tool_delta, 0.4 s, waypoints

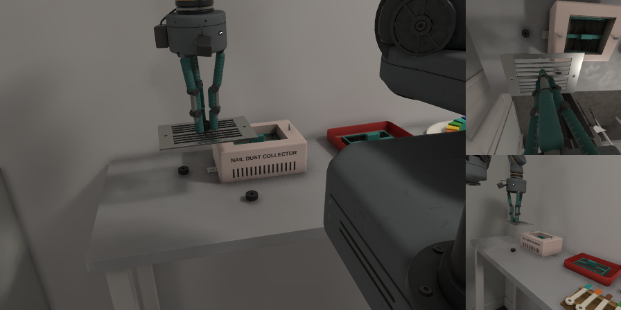R -66 266 683, 0 100 0, 59 0 81, 17. Camera 417, -2 44 90, 100 5 0

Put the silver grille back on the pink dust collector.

R487599508500500500494
